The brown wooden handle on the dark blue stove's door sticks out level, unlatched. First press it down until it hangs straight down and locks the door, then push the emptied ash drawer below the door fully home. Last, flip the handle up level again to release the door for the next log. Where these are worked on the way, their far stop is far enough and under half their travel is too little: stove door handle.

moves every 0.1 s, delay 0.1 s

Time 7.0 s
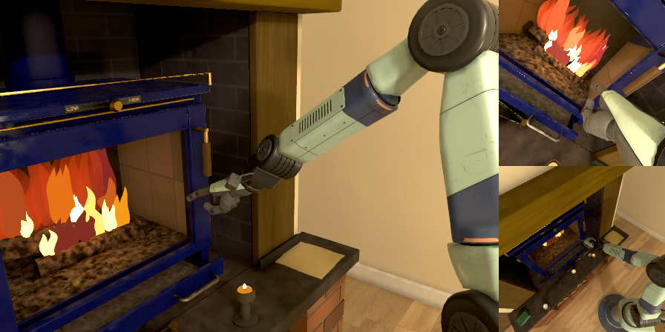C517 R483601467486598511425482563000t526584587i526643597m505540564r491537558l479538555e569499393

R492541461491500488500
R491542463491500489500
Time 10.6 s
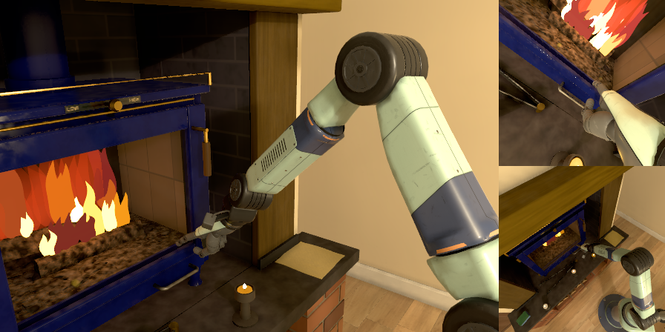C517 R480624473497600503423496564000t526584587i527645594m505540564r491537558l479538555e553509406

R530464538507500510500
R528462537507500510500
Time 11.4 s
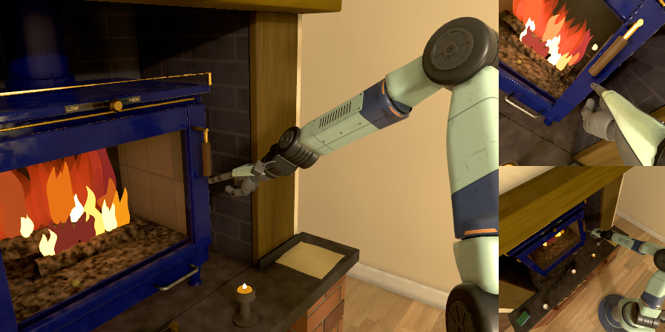C517 R494594495479596518426473562000t526584587i527644597m505540564r491537558l479538555e583506408

R492469492
R488482484
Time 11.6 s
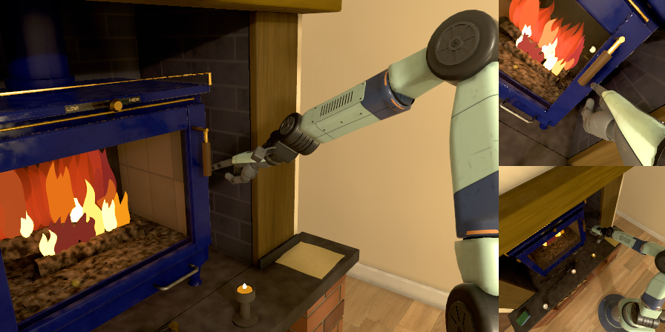C517 R493588494479596518426473562000t526584587i527644597m505540564r491537558l479538555e581504404

R484492478
R480497474
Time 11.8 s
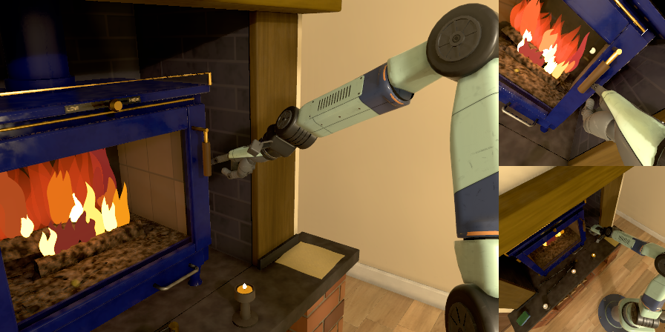C517 R491586491479596518426473562000t526584587i524644597m505540564r491537558l479538555e579502401

R477496469i503502497
R475491468i508504494
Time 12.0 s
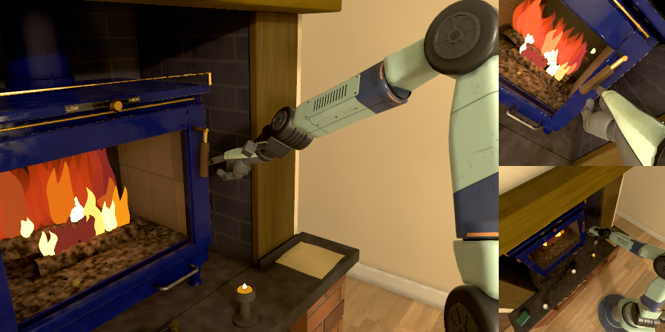C517 R488586488479596517427473562000t526584587i523643598m505540564r491537558l479538555e578501400

R475485469i512504494
R476478471i514503494
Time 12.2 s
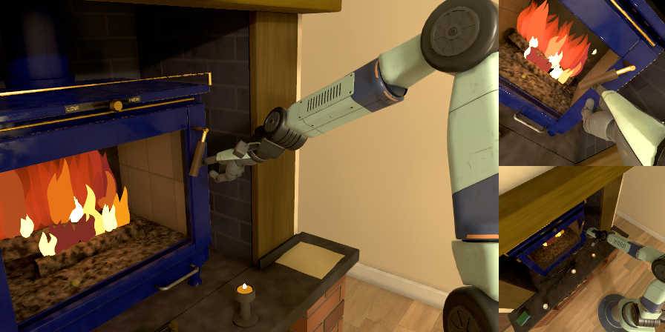C517 R484585482479596517427473563000t526584587i525644596m505540564r491537558l479538555e575500397

R478472474i513502494
R481468477i509502495
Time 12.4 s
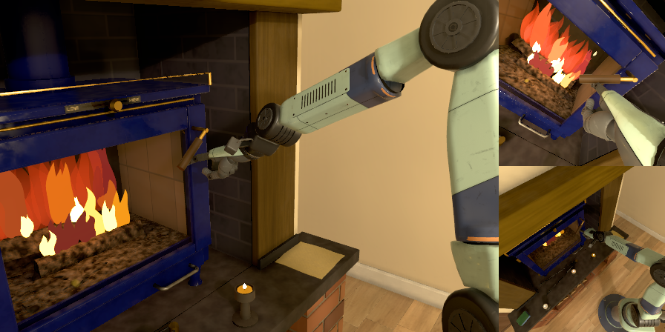C517 R480581478479596517427473563000t526584587i531644595m505540564r491537558l479538555e572498392

R485464482i503502497
R489465488i494502499
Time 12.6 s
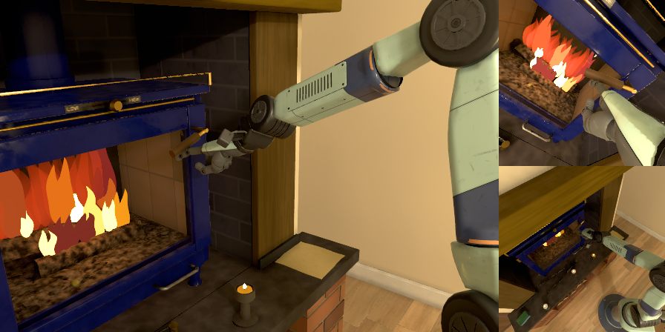C517 R477576474479596517427473563000t526584587i534644595m505540564r491537558l479538555e570496387

R493469493i487500501
R496478497i487499502
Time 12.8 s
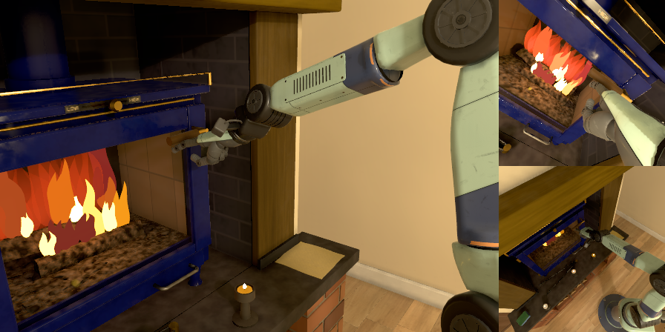C517 R476571472479596517426473562000t526584587i529643597m505540564r491537558l479538555e569495383

R497485499i487502497
Ri494510488
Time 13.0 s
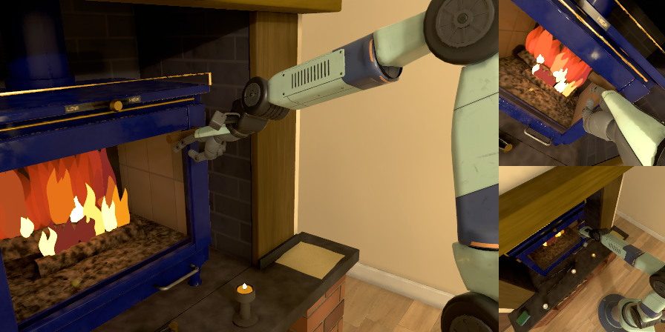C517 R475568471481597516425475562000t526584587i520636605m505540564r491537558l479538555e569495382

Ri501510489
Ri509508491
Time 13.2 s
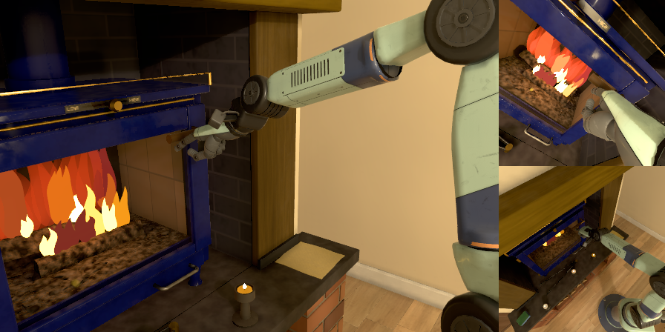C517 R475568471481597516425475562000t526584587i518637604m505540564r491537558l479538555e569495381

Rt499497504i513500499m500499503r500499503l501499502
R501496500t492460532i502451521m500509541r499506539l501498528
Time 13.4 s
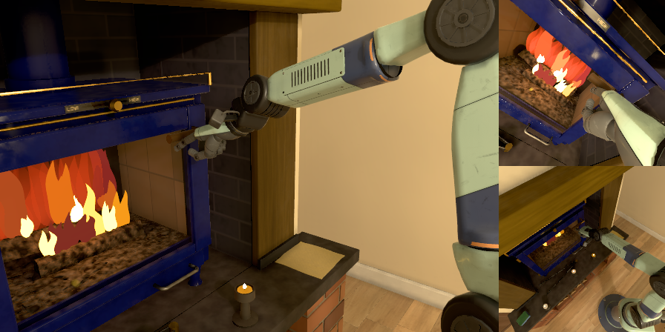C517 R475568472481597516426475562000t526584588i522635606m505540564r491537558l479537555e569495381

R503503496t489423538i497445521m499557561r496549563l498518550
R514513489t491416525i494466514m499569548r492568552l492562543
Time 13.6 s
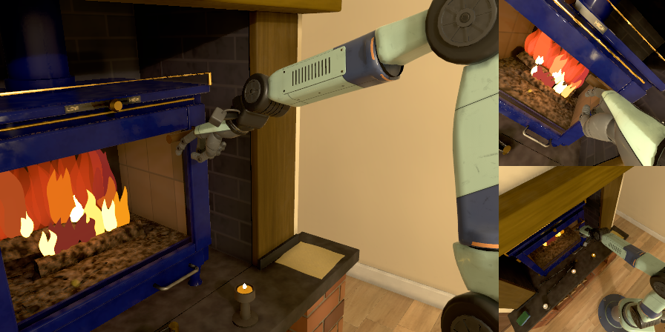C517 R475567471480596517426473562000t522563610i525609621m505540592r492536585l481533574e569495381

R525518480i498505501m499555516r498560520l493567517
R536514472t498472496i500518497r503528500l498539498
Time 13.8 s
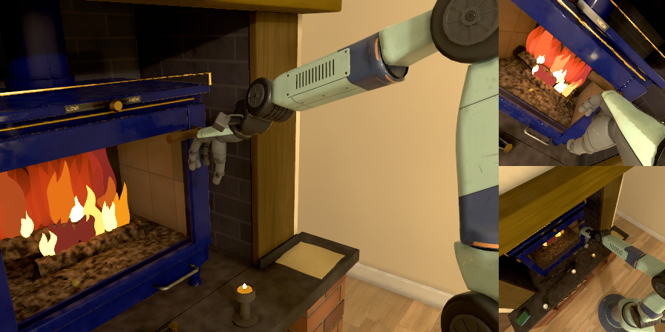C517 R479570468479596518426473562084t516498626i521592628m504602626r485598623l473589608e572494379

R543509467t499490497l500513495
R546504464i500505498r501503499l500506497
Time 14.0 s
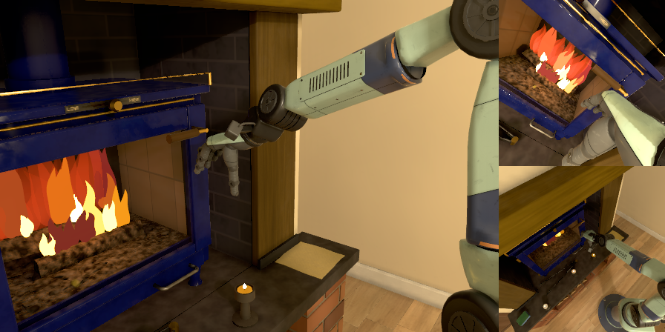C517 R484572464479596518426472562096t515490624i521602626m504606625r487605622l472599605e574493376

R547501463
R546499463i500503499
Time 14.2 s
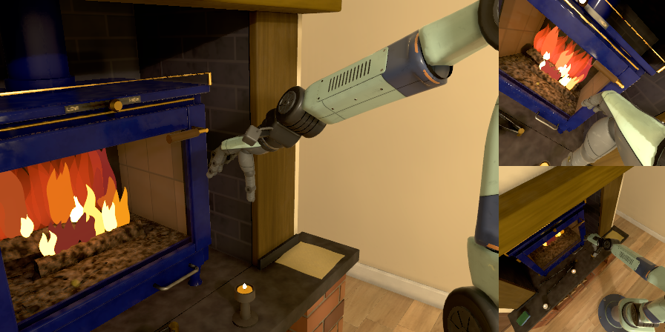C517 R492572458479596518426472562096t515488623i521602625m504606625r488606622l472603603e578492367

R545497465
R538496470
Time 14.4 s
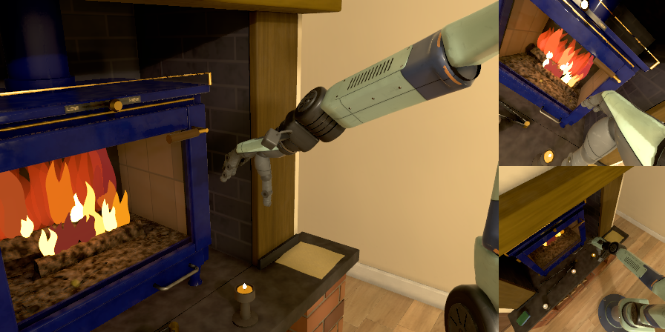C517 R500572451479596518426472562096t515488623i521603625m504606625r488607622l472604602e579491356

R530497477
R519498486
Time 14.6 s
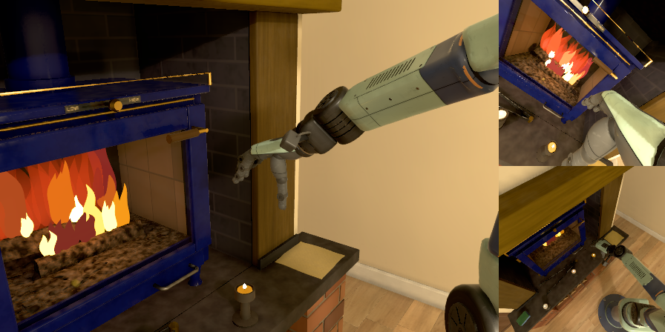C517 R506571446479596518426472562096t515488623i521604625m504606625r488607622l472604602e578492345

hold
R503499498
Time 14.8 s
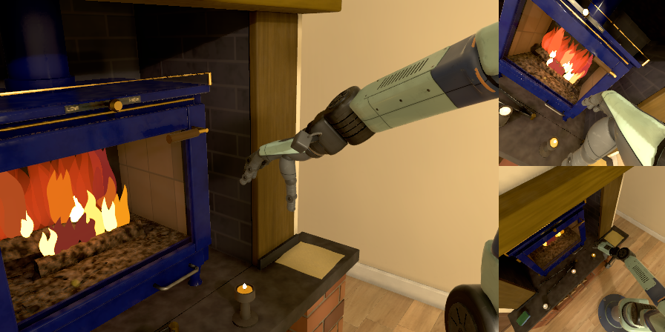C517 R509571443479596518426472562096t515488623i521605625m504606625r488607622l472604602e578493339

hold
R500500500
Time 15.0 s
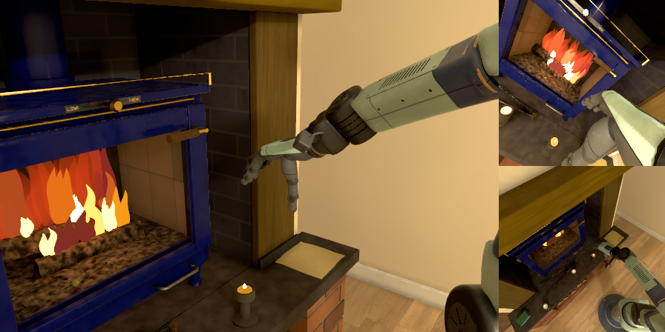C517 R509571443479596518426472562096t515488623i521605625m504606625r488607622l472604602e578493339

hold
hold
